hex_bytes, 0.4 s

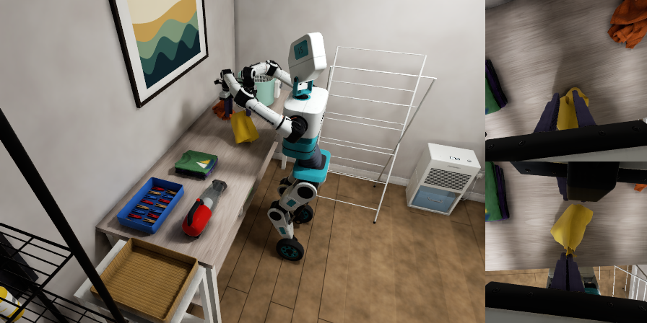R 32 878 1572, 1 100 -1, 51 0 86, 2. L -92 917 1646, 2 100 0, 45 -1 89, 30. Base. Camera 1111, 0 62 78, 100 0 0

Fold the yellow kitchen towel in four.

7F78066AC800800800F787FA8026B0800800800C35800800800
